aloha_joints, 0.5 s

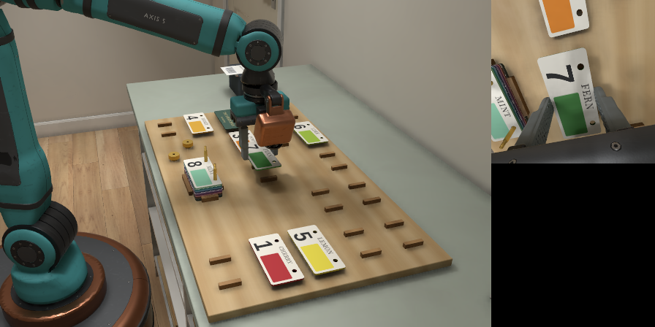R joints -1 -5 112 0 73 67, 593 6 77, 1 0 -100, 92 40 1, 54. Camera 665 -916 565, -9 87 -49, 99 11 0
[-0.010, -0.093, 1.954, 0.004, 1.271, 1.169, 0.49]

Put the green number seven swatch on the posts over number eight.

[0.086, -0.268, 2.059, -0.001, 1.354, 1.074, 0.40]
